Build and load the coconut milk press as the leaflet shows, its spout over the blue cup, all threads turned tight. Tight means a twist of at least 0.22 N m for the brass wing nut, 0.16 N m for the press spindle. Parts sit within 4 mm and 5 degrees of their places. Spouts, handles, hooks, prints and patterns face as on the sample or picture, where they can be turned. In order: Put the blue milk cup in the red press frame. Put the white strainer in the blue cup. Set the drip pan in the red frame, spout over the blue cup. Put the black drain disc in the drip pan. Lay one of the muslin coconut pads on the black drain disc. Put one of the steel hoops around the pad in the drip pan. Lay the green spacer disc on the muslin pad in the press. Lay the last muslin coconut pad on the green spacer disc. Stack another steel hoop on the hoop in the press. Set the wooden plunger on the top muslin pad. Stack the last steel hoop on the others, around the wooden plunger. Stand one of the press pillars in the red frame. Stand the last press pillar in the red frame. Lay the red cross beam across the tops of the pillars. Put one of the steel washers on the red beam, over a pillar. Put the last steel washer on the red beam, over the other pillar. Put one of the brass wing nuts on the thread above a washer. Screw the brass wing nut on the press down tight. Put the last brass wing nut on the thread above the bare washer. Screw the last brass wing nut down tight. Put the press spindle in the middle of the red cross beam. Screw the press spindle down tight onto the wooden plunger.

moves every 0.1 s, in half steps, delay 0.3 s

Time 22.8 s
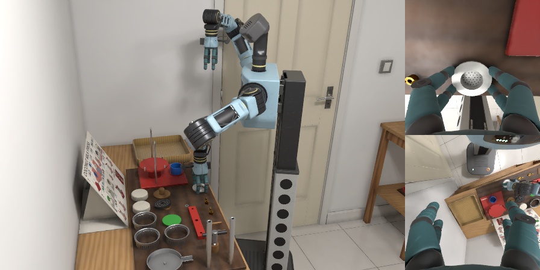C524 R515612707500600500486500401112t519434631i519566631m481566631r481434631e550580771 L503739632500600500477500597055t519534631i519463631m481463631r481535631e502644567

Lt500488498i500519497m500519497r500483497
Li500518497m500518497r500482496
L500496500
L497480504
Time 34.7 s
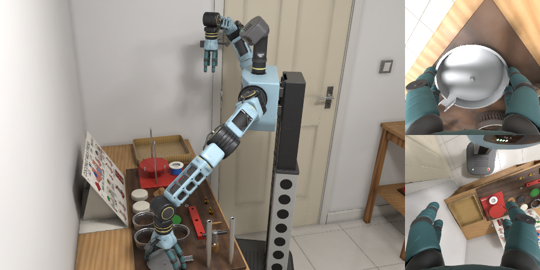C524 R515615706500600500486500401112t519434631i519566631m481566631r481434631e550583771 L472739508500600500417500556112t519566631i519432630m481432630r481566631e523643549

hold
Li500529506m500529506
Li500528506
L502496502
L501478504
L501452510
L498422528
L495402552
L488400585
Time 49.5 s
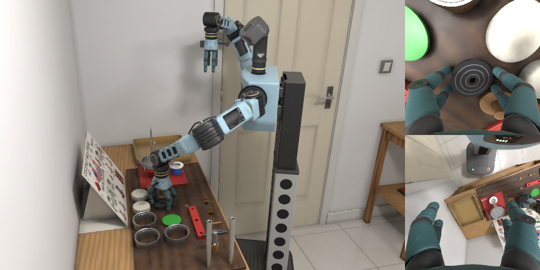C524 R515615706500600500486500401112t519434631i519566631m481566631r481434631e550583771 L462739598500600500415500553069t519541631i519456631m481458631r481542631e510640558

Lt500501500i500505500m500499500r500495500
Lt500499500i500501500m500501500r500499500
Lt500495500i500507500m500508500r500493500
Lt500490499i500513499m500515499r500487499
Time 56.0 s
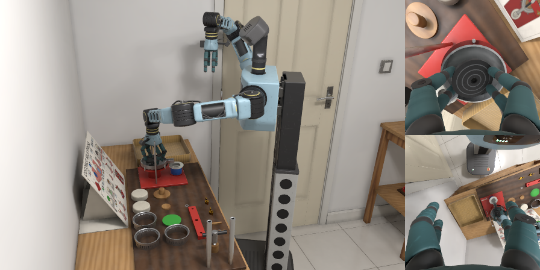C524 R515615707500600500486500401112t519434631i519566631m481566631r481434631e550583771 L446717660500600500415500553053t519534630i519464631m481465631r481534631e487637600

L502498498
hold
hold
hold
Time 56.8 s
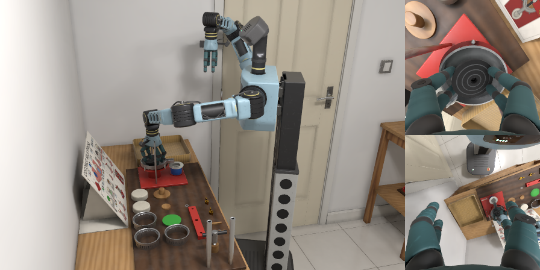C524 R515615707500600500486500401112t519434631i519566631m481566631r481434631e550583771 L446718660500600500415500553053t519534630i519464631m481465631r481534631e487638600

L498500502t500502500i500498500m500498500r500502500
L498500502t500504500i500495500m500495500r500504500
L498500502t500505500i500495500m500495500r500505500
L498500502i500496500m500496500r500505500
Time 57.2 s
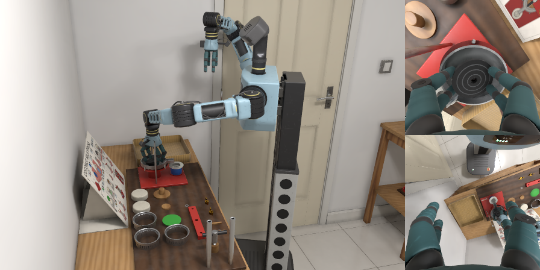C524 R515615707500600500486500401112t519434631i519566631m481566631r481434631e550583771 L446718660500600500415500553055t519534630i519463631m481464631r481534631e487638600

Lr500504500
L500502500i500499500m500499500r500502500
L502504500i500501500m500501500
L502504500i500501500m500501500
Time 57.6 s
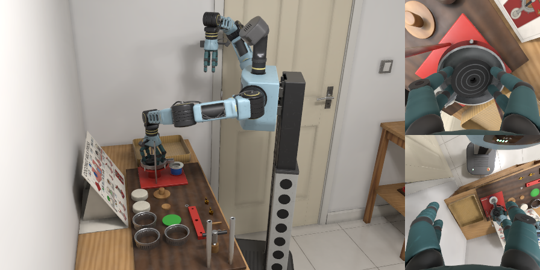C524 R515615707500600500486500401112t519434631i519566631m481566631r481434631e550583771 L445718661500600500415500553064t519539630i519459631m481459631r481538631e487638601

L502506498
L502506498
L502506498
hold
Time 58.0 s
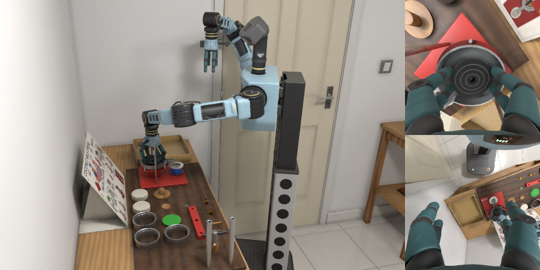C524 R515615707500600500486500401112t519434631i519566631m481566631r481434631e550583771 L445719661500600500415500553065t519539630i519458631m481459631r481540631e487639602

Lm500502500r500499500
hold
hold
Lt500507500i500495500m500496500r500506500
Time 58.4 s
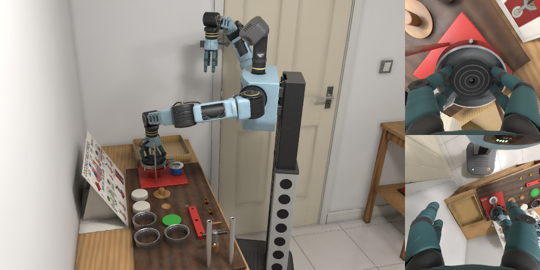C524 R515615707500600500486500401112t519434631i519566631m481566631r481434631e550583771 L446720661500600500415500553065t519540630i519458631m481458631r481540631e487639602

Lt500508501i500494501r500507501
L502500498i500494501m500495501
Li500498500m500497500r500503500
Lm500499500
Lt500503500
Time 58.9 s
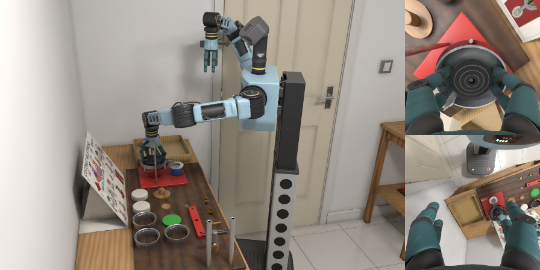C524 R515615707500600500486500401112t519434631i519566631m481566631r481434631e550583771 L446720661500600500415500553074t519544631i519454631m481456631r481544631e487639601

Lt500504500r500502500
hold
L502500498
Lr500502500
L502500498t499504499m500499500
hold
Li500498500
L502500498500502500500t500503499m500498500r500502499
hold
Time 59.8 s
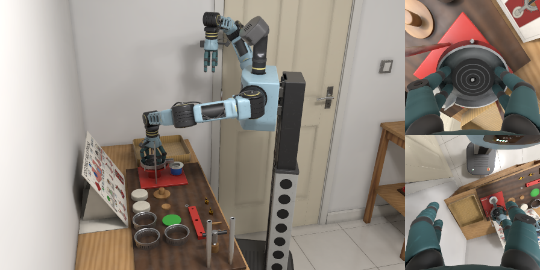C524 R515615707500600500486500401112t519434631i519566631m481566631r481434631e550583771 L446720660500600500415500553075t518546631i519455631m481455631r481546631e487639601

Li500497500
Lm500497500
L504498499
L506498499t501503500i500496500
Lr500501500
Lm500496500
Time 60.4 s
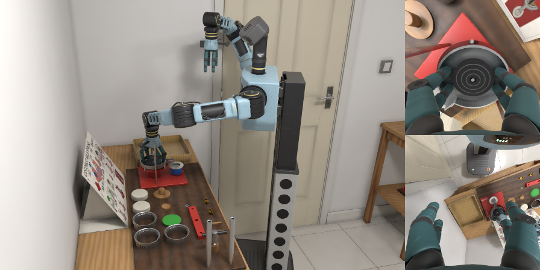C524 R515615707500600500486500401112t519434631i519566631m481566631r481434631e550583771 L446720660500600500416500554075t518546631i519455631m481455631r481546631e487639601

hold
Li500495500
hold
Lt500498500i500502500m500502500r500495501
Lt500494500i500509500m500509500r500490501
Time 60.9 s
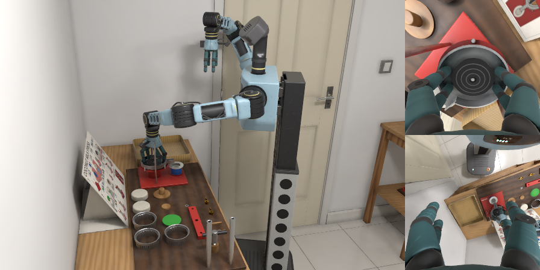C524 R515615707500600500486500401112t519434631i519566631m481566631r481434631e550583771 L446720660500600500416500554075t519546631i519455632m481455631r481546631e487639601

Lt500490500i500515499m500514499r500485500
Lt499500500i500499500m500499500r500502500
L502488498t500503500
L502478498t500505500i500494500m500493500r500506500
L502480500m500496500r500503500
Lt500501500i500499500m500499500
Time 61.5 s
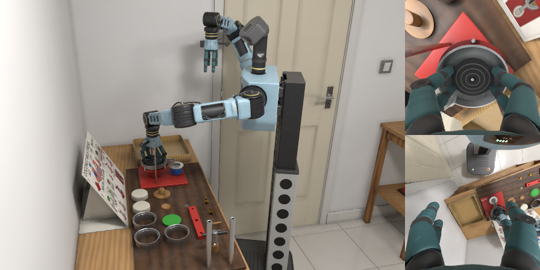C524 R515615707500600500486500401112t519434631i519566631m481566631r481434631e550583771 L446720660500600500416500554067t519542631i519459631m481460631r481541631e487639601

hold
hold
hold
Lr500499500
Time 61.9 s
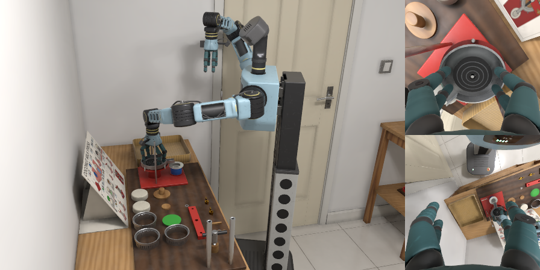C524 R515615707500600500486500401112t519434631i519566631m481566631r481434631e550583771 L446717660500600500416500554074t519545631i519455631m481455631r481545631e487637600

L502482498
L502458498
L501422494
L501392492
L500366488
L498352482
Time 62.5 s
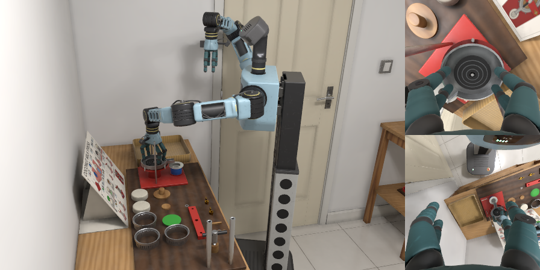C524 R515615707500600500486500401112t519434631i519566631m481566631r481434631e550583771 L446713660500600500416500554074t519545631i519455632m481455631r481544631e487634598

L497354475
L494364469
L489392450
L484428427
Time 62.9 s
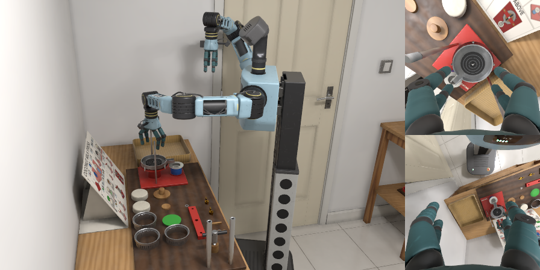C524 R515615707500600500486500401112t519434631i519566631m481566631r481434631e550583771 L446689658499600500416499554074t519545631i519455632m481455631r481544631e488623593

L479472406
L476512394
L477556400
L483594417e514534459
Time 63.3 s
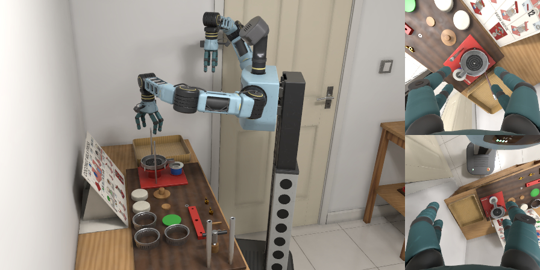C524 R515615707500600500486500401112t519434631i519566631m481566631r481434631e550583771 L443671646500600500416500554074t519545631i519455632m481455631r481544631e491618586

L487622434
L490636444
L491642448
L491644450
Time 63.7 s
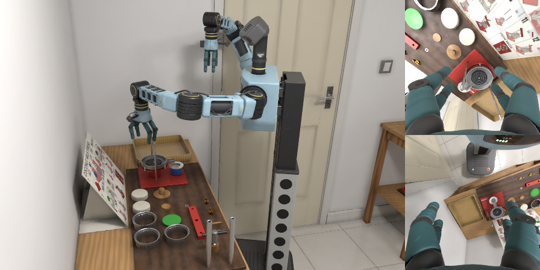C524 R515615706500600500486500401112t519434631i519566631m481566631r481434631e550583771 L439683631500600500416500554074t519545631i519455632m481455631r481544631e494624578

L490640452
L492634455
L493612463
L496586471
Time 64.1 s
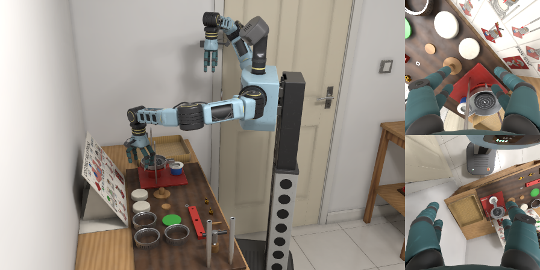C524 R515615707500600500486500401112t519434631i519566631m481566631r481434631e550583771 L436709622501600500416501554074t519545631i519455632m481455631r481544631e494635576

L498550484
L501522494
hold
hold
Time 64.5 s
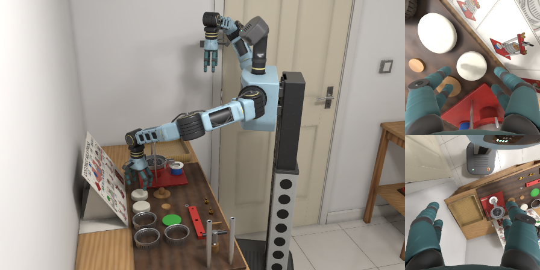C524 R515615706500600500486500401112t519434631i519566631m481566631r481434631e550583771 L435728615501600500416501554074t519545631i519455632m481455631r481544631e494643578

hold
hold
hold
hold
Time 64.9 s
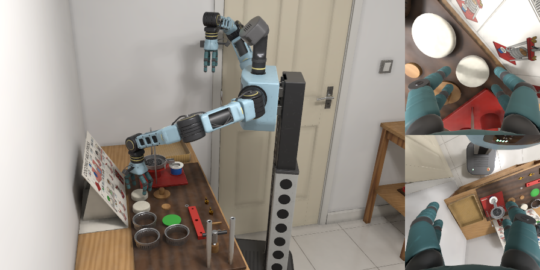C524 R515615707500600500486500401112t519434631i519566631m481566631r481434631e550583771 L435730615500600500416500554074t519545631i519455632m481455631r481544631e494643578

hold
hold
L502498502
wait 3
L502508500
L504518501
L504526501
L504528501
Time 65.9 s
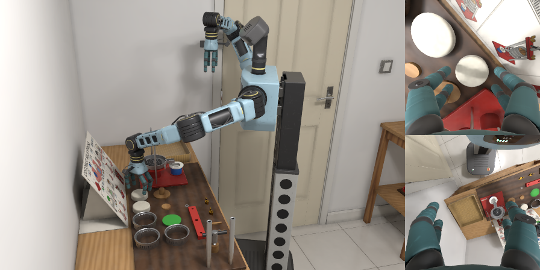C524 R515615707500600500486500401112t519434631i519566631m481566631r481434631e550583771 L435730615500600500416500554074t519545631i519455632m481455631r481544631e494643579

L502522500
L502516500
hold
hold
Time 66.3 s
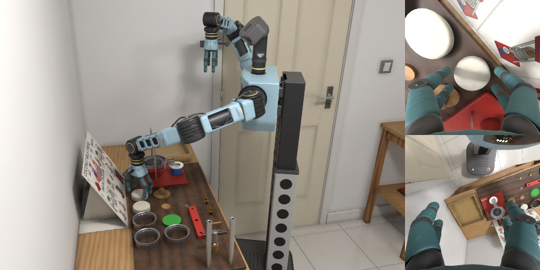C524 R515615707500600500486500401112t519434631i519566631m481566631r481434631e550583771 L435734615500600500416500554074t519545631i519455632m481455631r481544631e494646580

hold
Lt500495500i500504500m500504500r500496500
hold
Lt500495500
Lt500495500i500504500m500504500r500496500
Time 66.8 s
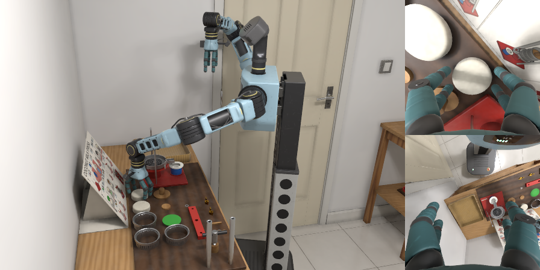C524 R515615707500600500486500401112t519434631i519566631m481566631r481434631e550583771 L435736615500600500416500554074t519545631i519455632m481455631r481544631e494646581

Lt500495500i500504500m500504500r500496500
Lt500495500i500504500m500504500r500496500
Lt500495500i500504500m500504500r500495500
Lt500500499i500500499m500505500r500495500
Lt500501500m500500499r500495500
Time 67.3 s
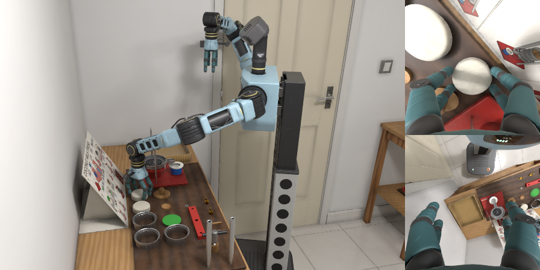C524 R515615707500600500486500401112t519434631i519566631m481566631r481434631e550583771 L435736615500600500416500554059t519536631i519461632m481461632r481538631e494646581

Lr500499500
Lt500496500i500506500m500505499r500495499
Lt500492499i500511499m500511499r500490498
Lt500489499i500515499m500515499r500486498
hold
Lr500487498
hold
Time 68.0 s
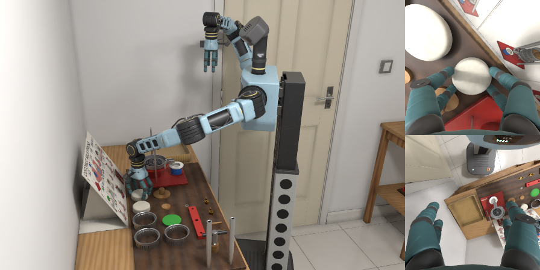C524 R515615707500600500486500401112t519434631i519566631m481566631r481434631e550583771 L435736615500600500416500554055t519534631i519463631m481464631r481533631e494646581

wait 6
L503478505
L505452511
L505418519e498456486
L507390525
L510370532
L511362536
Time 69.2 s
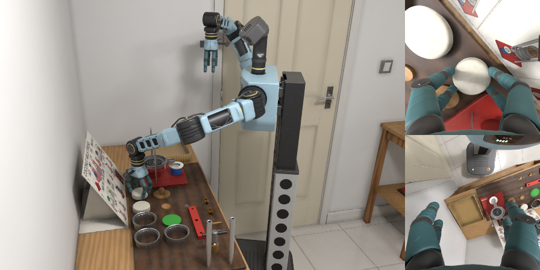C524 R515615706500600500486500401112t519434631i519566631m481566631r481434631e550583771 L435731616500600500416500554054t519534631i519463631m481465631r481533631e494642579

L511356538
L511354538
L511354538
L511356540
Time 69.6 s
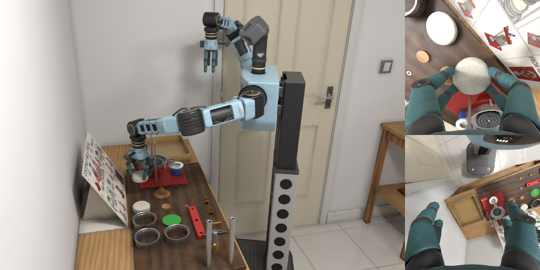C524 R515615707500600500486500401112t519434631i519566631m481566631r481434631e550583771 L436708622499600500416499554054t519534631i519463631m481464631r481533631e495632575

L514366544e492444525
L515380553
L518410571
L522444590
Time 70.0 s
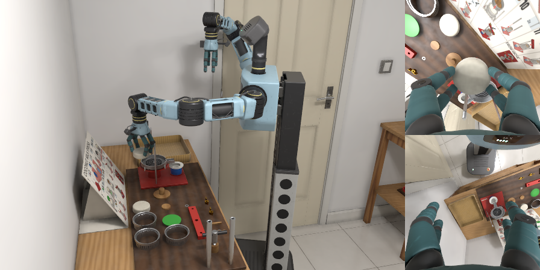C524 R515615707500600500486500401112t519434631i519566631m481566631r481434631e550583771 L438680629500600500416500554054t519534631i519463631m481464631r481533631e494622577

L525484598
L525518596
L523558580
L518592561
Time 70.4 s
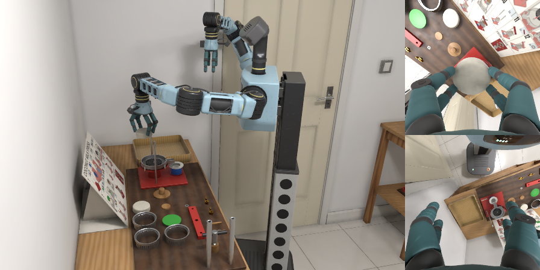C524 R515615707500600500486500401112t519434631i519566631m481566631r481434631e550583771 L441668642500600500416500554054t519534631i519463631m481464631r481533631e491616586

L512618542
L510634530
L507636519
L508628515
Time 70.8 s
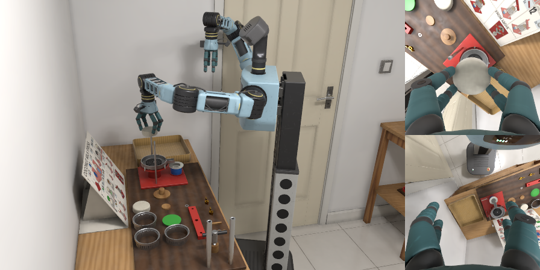C524 R515615707500600500486500401112t519434631i519566631m481566631r481434631e550583771 L445680656500600499416501554054t519534631i519463631m481465631r481533631e488622594

L507602509e498544518
L505574505e498528518
L502542500e501516506
hold
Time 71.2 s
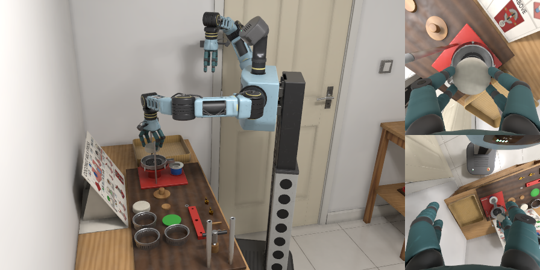C524 R515615707500600500486500401112t519434631i519566631m481566631r481434631e550583771 L446703660501600499416501554054t519534631i519463631m481465631r481533631e487632598

hold
hold
hold
hold
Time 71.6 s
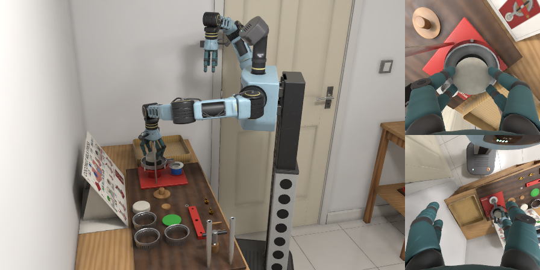C524 R515615707500600500486500401112t519434631i519566631m481566631r481434631e550583771 L446711660500600500416500554054t519534631i519463631m481465631r481533631e487634599

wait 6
L502498498
hold
hold
L502500498
L502504500
L502508500
L502508502
L500508500
